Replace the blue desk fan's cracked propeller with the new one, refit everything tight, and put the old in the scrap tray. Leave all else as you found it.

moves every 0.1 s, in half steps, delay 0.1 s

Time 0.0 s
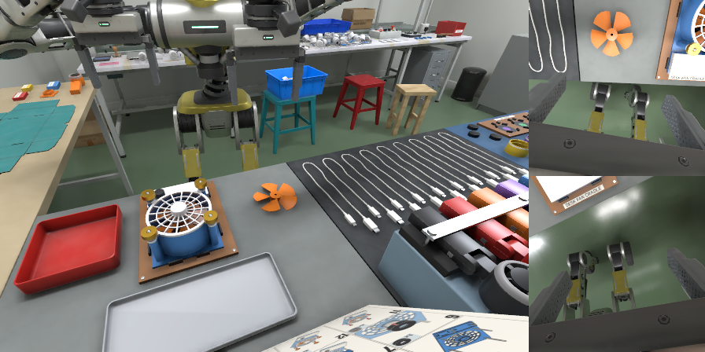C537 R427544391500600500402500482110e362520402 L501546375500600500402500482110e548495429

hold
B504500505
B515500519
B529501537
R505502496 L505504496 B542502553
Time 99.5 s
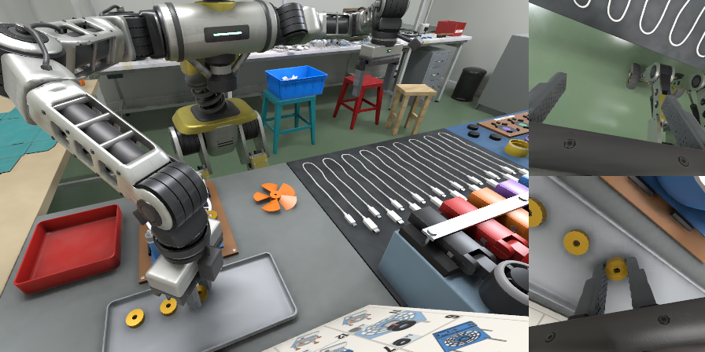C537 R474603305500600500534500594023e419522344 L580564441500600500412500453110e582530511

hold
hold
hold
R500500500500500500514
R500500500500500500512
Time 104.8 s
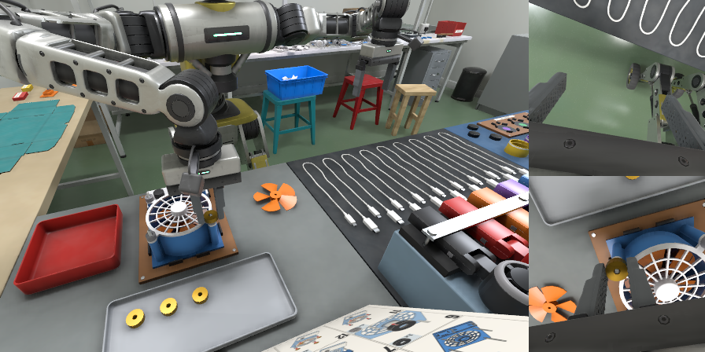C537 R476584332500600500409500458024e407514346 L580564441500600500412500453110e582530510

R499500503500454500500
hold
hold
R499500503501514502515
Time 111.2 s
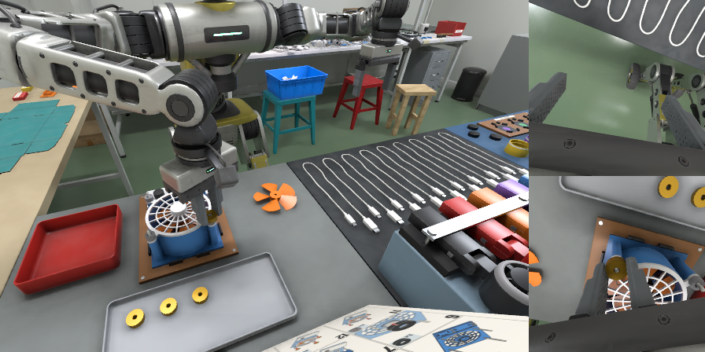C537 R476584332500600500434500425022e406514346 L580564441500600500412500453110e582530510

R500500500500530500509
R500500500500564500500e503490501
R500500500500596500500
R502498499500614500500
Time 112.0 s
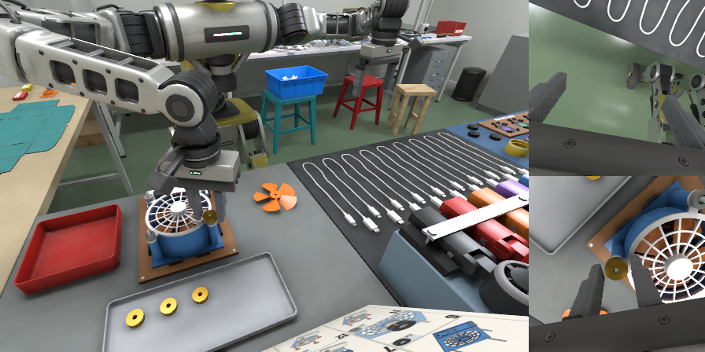C537 R476584332500600500406500533031e407512346 L580564441500600500412500453110e582530510

R500500500500616500500
R500500500500618500500
R500500500498618501500e505486502
R500500500498616501500
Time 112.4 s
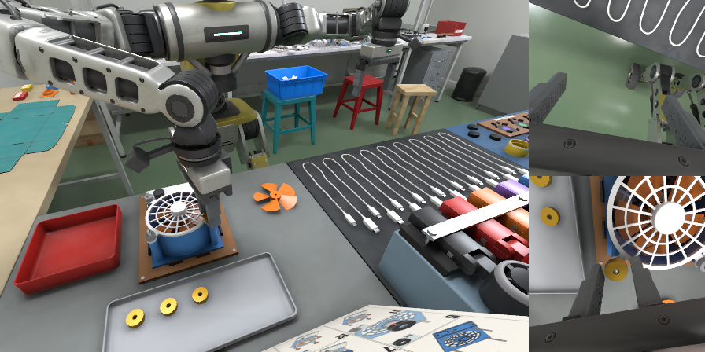C537 R476584332500600500454500589031e407511346 L580564441500600500412500453110e582530510

R500500500500616500500
R500500500500616500500
R500500500500618500500
R501500502498618501500e505486502
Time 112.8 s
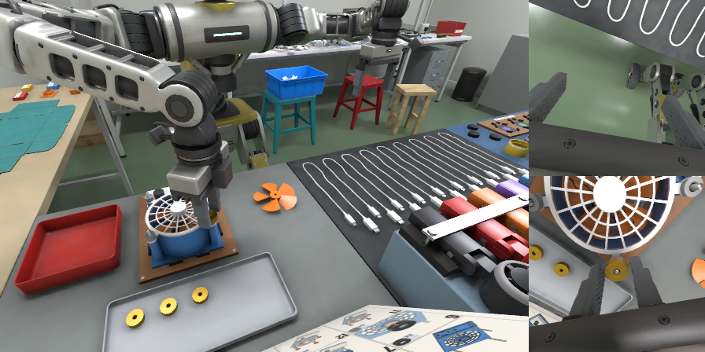C537 R476584332500600500537500593031e408509346 L580564441500600500412500453110e582530510

R500500500498616501500
R500498500498616501500
R500500500500616500500
R500500500500616500500e503486503
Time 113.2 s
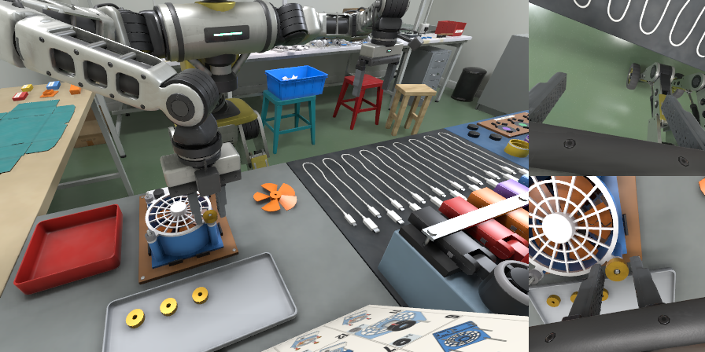C537 R476584332500600500595500532031e409507347 L580564441500600500412500453110e582530510

R500500500500618500500
R500500500498618501500
R500500500500616500500
R500500500500616500500e506484504
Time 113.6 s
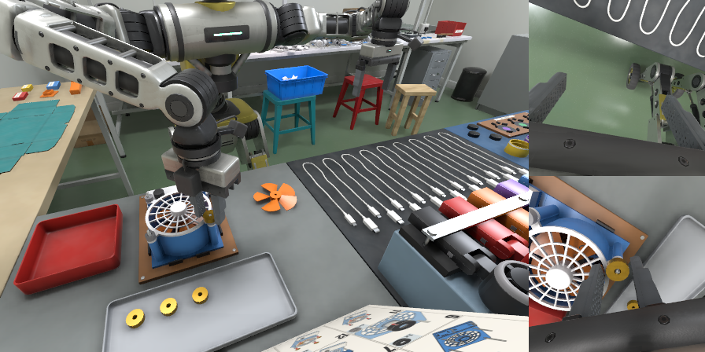C537 R476584332500600500586500449031e409505347 L580564441500600500412500453110e582530510

R500500500500610500500
R500500500500568500500
R500500500500526500500
hold
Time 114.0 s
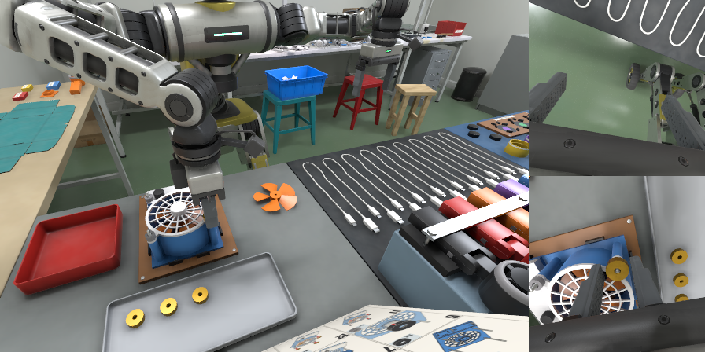C537 R476584332500600500531500405031e410502348 L580564441500600500412500453110e582530510

hold
R500500500500486500469
R500500500500470500500
R499500503501436502500
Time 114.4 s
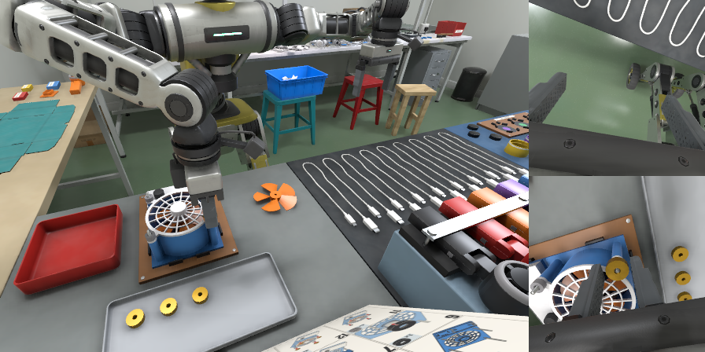C537 R476583332500600500532499405024e410502348 L580564441500600500412500453110e582530510

R499500503501402502500
R498500501502386499500
R498500501502384499500e495510498
R498500501500384500500
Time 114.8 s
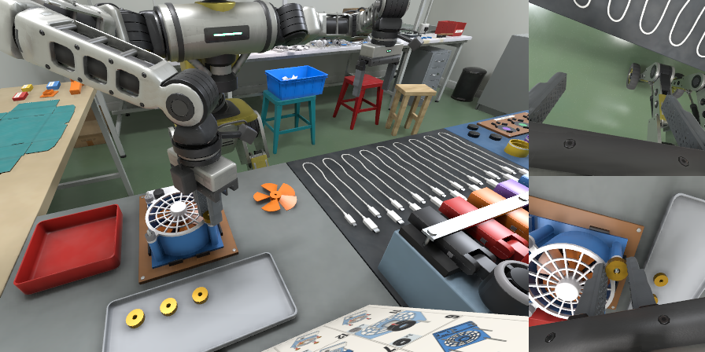C537 R476584332500600500582500442023e409505347 L580564441500600500412500453110e582530510

R501500502500382500500
R501500502500382500500
R499500503500384500500
R498500501500384500500e496504500
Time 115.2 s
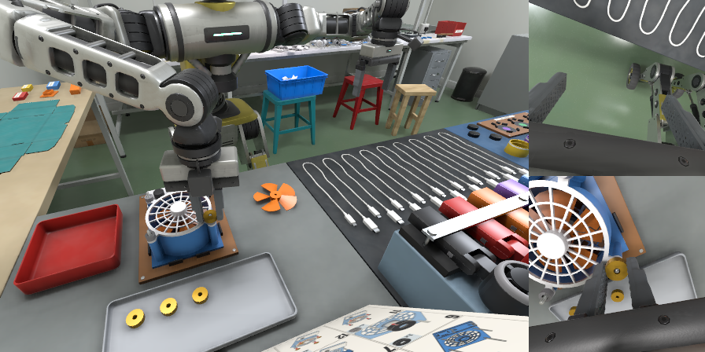C537 R476583332500600500597500524023e408507347 L580564441500600500412500453110e582530510

R498500501503382501500
R498500501503382501500
R498500501502384499500
R499500503502384499500e497506499
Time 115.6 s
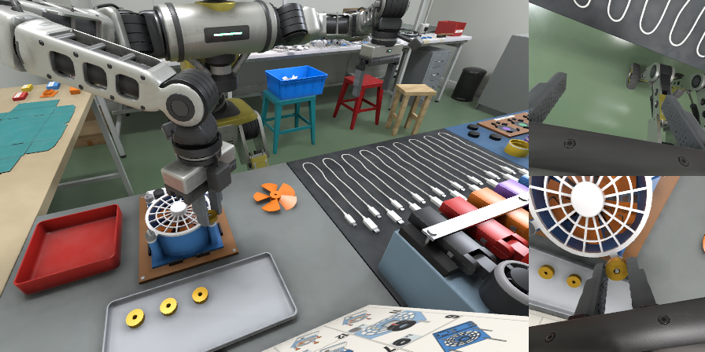C537 R476583332500600500545500589023e408509346 L580564441500600500412500453110e582530510

R501500502502384499500
R501500502500382500500
R499500503500382500500
R498500501503384501500e502504499
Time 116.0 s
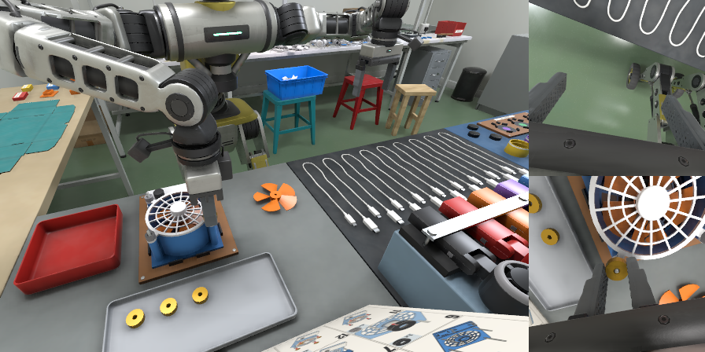C537 R476583332500600499462501592023e407511346 L580564441500600500412500453110e582530511

R498500501503384501500
R498500501500382500500
R499500503500382500500
R499500503500384500500e500502500
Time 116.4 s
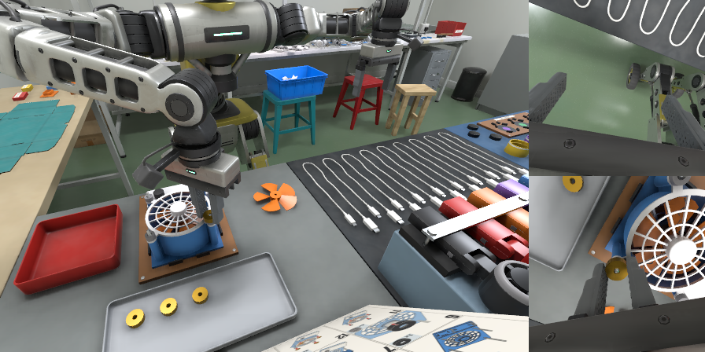C537 R476583332500600500405500531023e407512346 L580564441500600500412500453110e582530511

R501500502503384501500
R499500503503384501500
R498500501500390500500
R498500501500430500500
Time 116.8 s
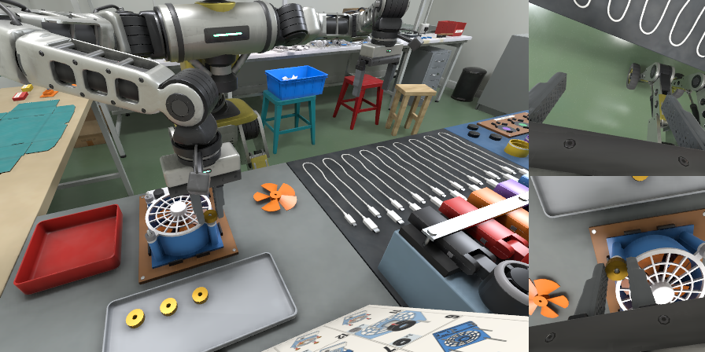C537 R476583332500600500414500448023e407514346 L580564441500600500412500453110e582530510

hold
R499500503501496502500
hold
R499500503500502500515
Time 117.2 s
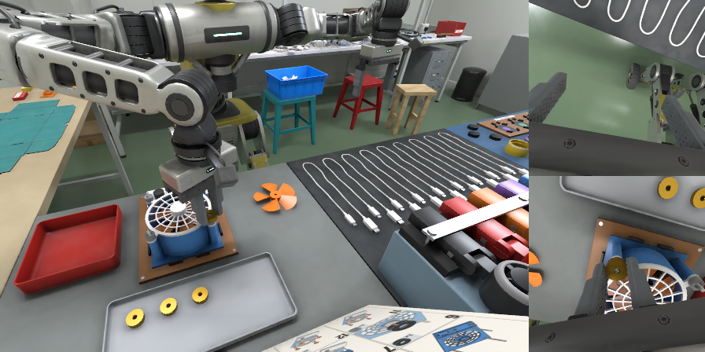C537 R476583332500600500434500424023e406514346 L580564441500600500412500453110e582530510

R499500503500512500508
R500500500501530502500e504492500
R501500497501564502500
R502498499500598500500
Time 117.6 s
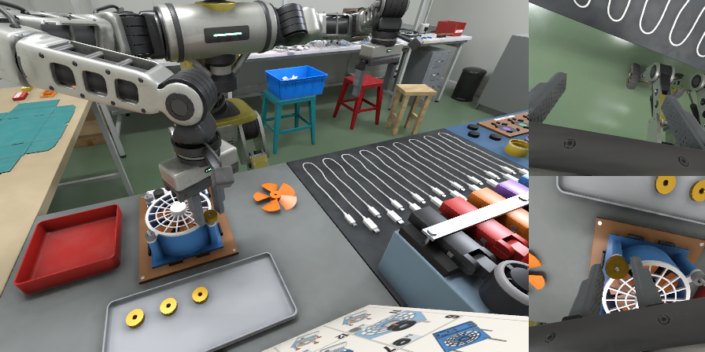C537 R475583332500600500427500431031e406514346 L580564441500600500412500453110e582530510

R500500500499614498500
R500500500500616500500e503490501
R500500500500616500500
R500500500498618501500
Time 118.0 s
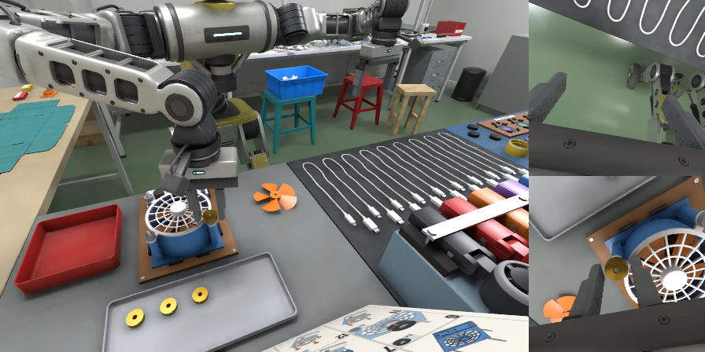C537 R476583332500600500400500502031e407513346 L580564441500600500412500453110e582530510

R498500501498618501500
R500500500500616500500e503490501
R500500500500616500500
R500500500500616500500
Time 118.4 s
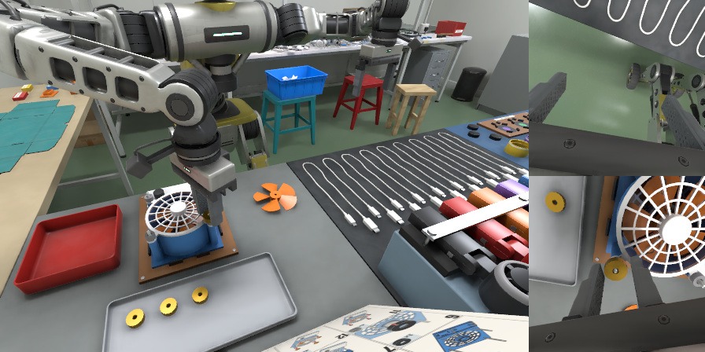C537 R476583332500600500436500577031e407511346 L580564441500600500412500453110e582530510

R500500500500616500500
R500500500498618501500e505486502
R500500500498618501500
R502498499500616500500
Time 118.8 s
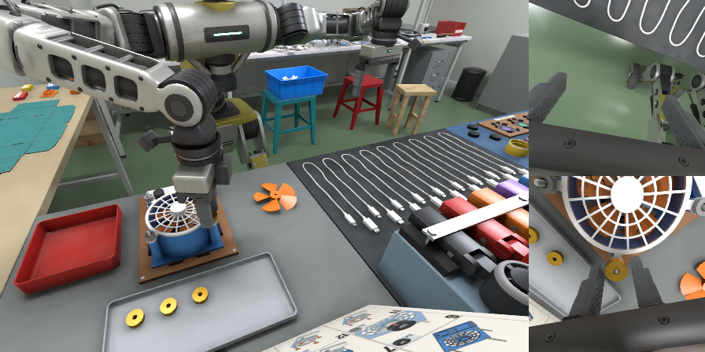C537 R475583332500600500517500599031e408509346 L580564441500600500412500453110e582530511

R500500500500616500500
R500500500498616501500
R500500500498616501500e505488502
R500500500500618500500
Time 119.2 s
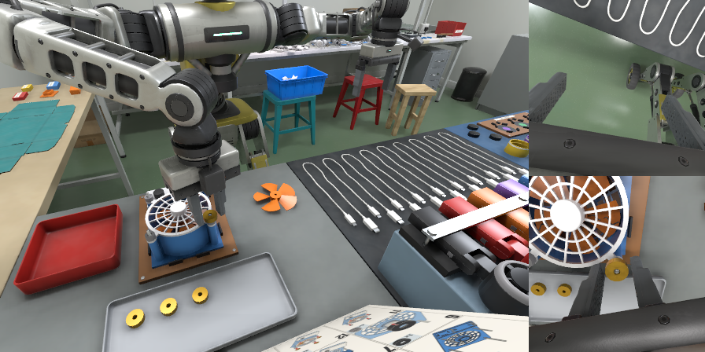C537 R476583332500600500586500552031e408508347 L580564441500600500412500453110e582530510

R500500500500618500500
R500500500500616500500e503486503
R500500500500616500500
R500500500500616500500
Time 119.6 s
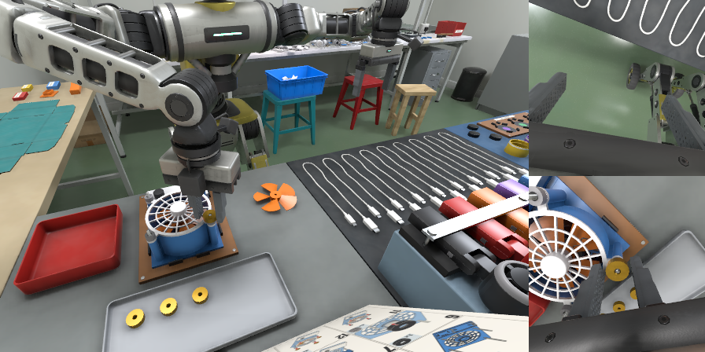C537 R476583332500600500595500468031e409505347 L580564441500600500412500453110e582530510

R500500500500618500500
R500500500500610500500
R500500500500568500500
R500500500501526502500
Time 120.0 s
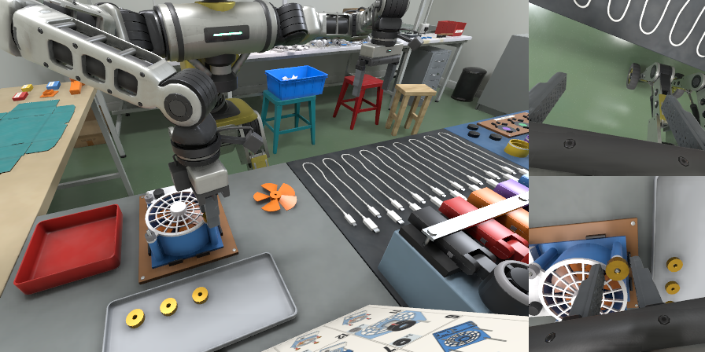C537 R476583332500600500539500408031e410503348 L580564441500600500412500453110e582530510

hold
hold
R500500500500486500469e501494502
R500500500499470498500
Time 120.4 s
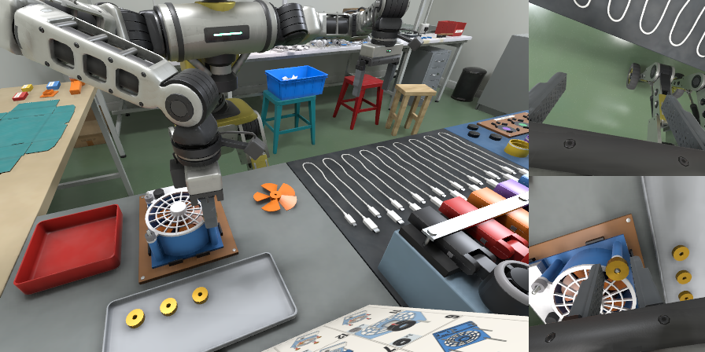C537 R476583332500600500528500404031e410503348 L580564441500600500412500453110e582530510

R501498502499436498500
R501498502500402500500
R501500502500386500500
R498500501500384500500
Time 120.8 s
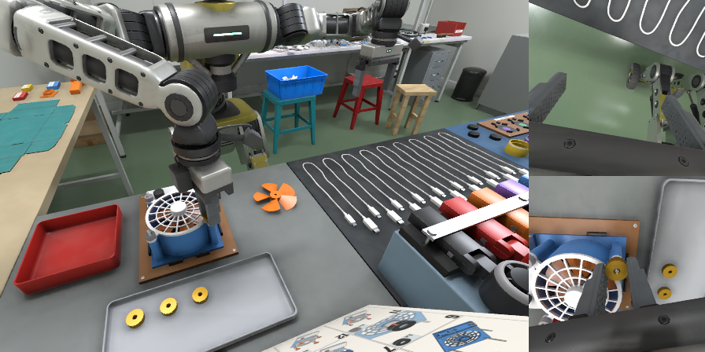C537 R476583332500600500567500426023e410504347 L580564441500600500412500453110e582530510

R498500501500384500500e497506499
R499500503502382499500
R499498503502382499500
R499498503502382499500
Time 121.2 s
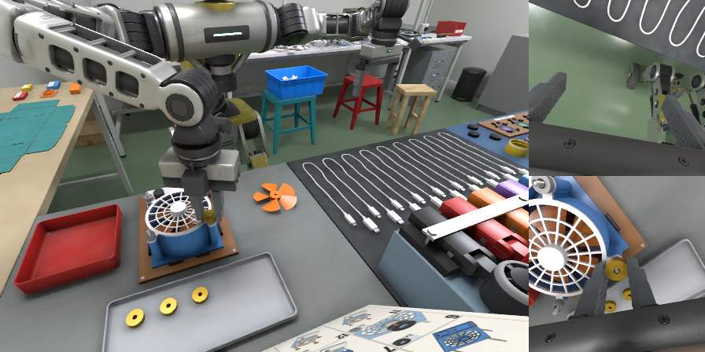C537 R476583332500600500600500503023e409506347 L580564441500600500412500453110e582530510

R499500503500384500500
R499500503500384500500e497506499
R499500503502382499500
R499498503503382501500
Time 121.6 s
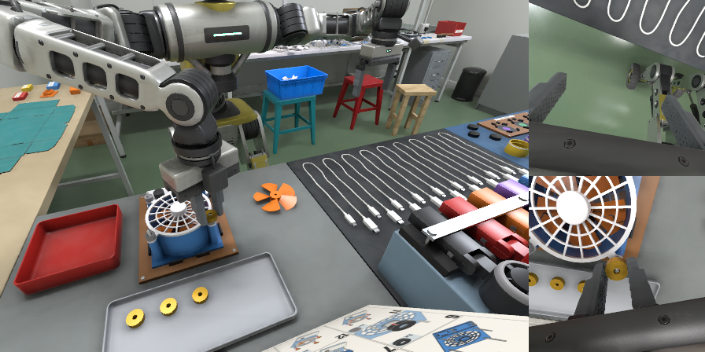C537 R476583332500600499563501577023e408509347 L580564441500600500412500453110e582530510

R499498503503384501500
R498500501502384499500e496504500
R498498501502382499500
R498498501503382501500
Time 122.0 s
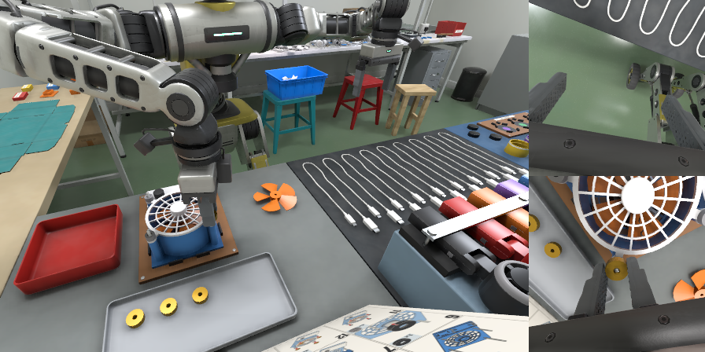C537 R476583332500600499482501598023e407510346 L580564441500600500412500453110e582530510

R498500501501384502500
R498500501500384500500e502504499
R498498501502384499500
R498500501500382500500
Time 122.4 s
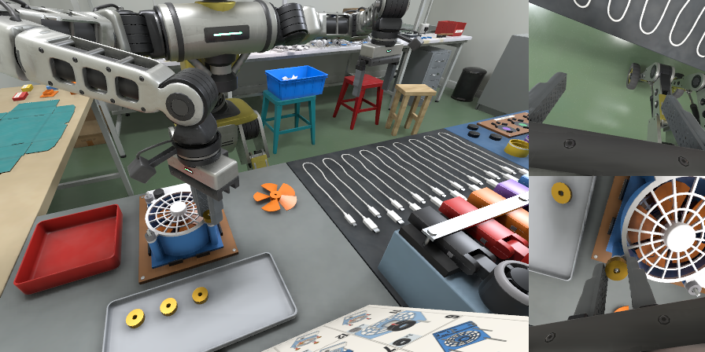C537 R476583332500600500409500541023e407512346 L580565441500600500412500453110e582530511

R500500500500382500500
R500500500501384502500
R500498500501384502500e500500500
R500500500500390500500
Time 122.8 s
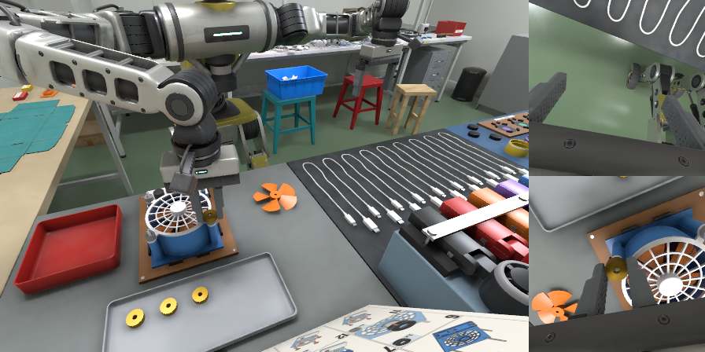C537 R476583332500600500405500468023e406514346 L580564441500600500412500453110e582530510

R500500500500430500500
hold
R500500500500496500500
hold
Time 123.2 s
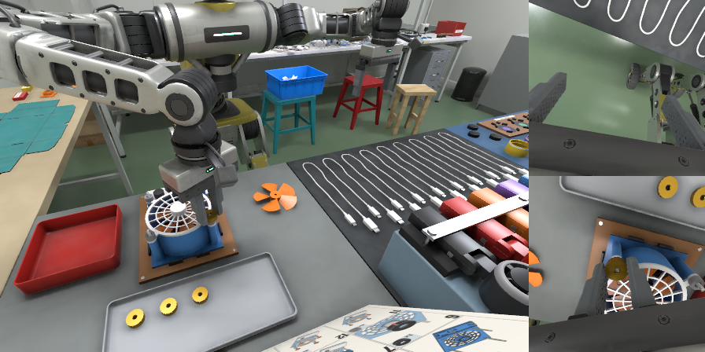C537 R476583332500600500434500425023e406514346 L580564441500600500412500453110e582530510

hold
R500500500500512500514
R500500500500530500507
R500500500500564500500
